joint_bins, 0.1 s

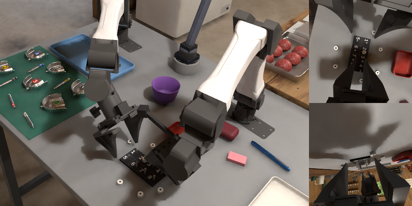R joints 44 61 42 43 57 -38, 443 170 22, -5 71 -70, -100 -5 1, 75. L joints -11 25 98 59 64 82, 433 258 55, 6 -44 -89, -100 -8 -3, 22. Camera 881 644 715, -58 -51 -64, -71 70 9

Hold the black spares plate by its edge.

129 129 128 126 128 129 255 132 128 130 127 127 130 75
